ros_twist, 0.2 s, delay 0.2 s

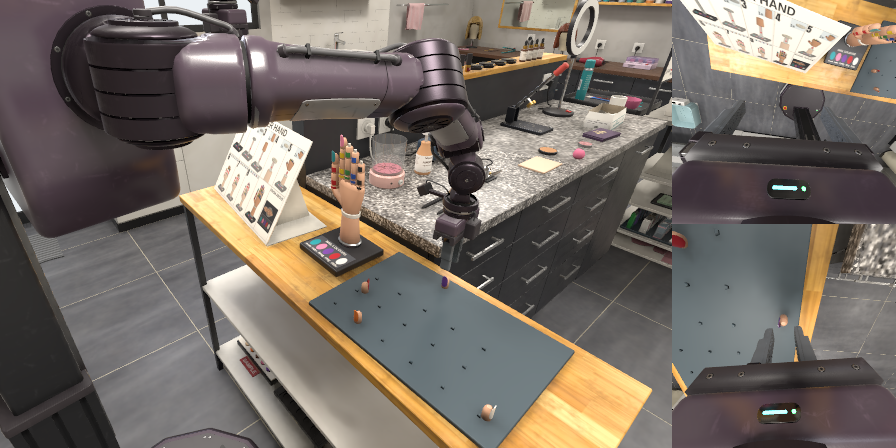R 608 -294 924, 0 0 -100, 100 7 0, 29. L 443 245 1278, 0 0 -100, 0 -100 0, 110. Base. Camera -81 -623 1437, 61 61 -51, 71 -71 1

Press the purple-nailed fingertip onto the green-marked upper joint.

right_twist: {linear: {x: -0.005, y: 0.002, z: -0.049}, angular: {x: 0.00, y: 0.00, z: -0.04}}
right_gripper: {position: 0.029}
left_twist: {linear: {x: 0.000, y: 0.000, z: 0.000}, angular: {x: 0.00, y: 0.00, z: 0.00}}
left_gripper: {position: 0.110}
cmd_vel: {linear: {x: 0.000, y: 0.000}, angular: {z: 0.00}}
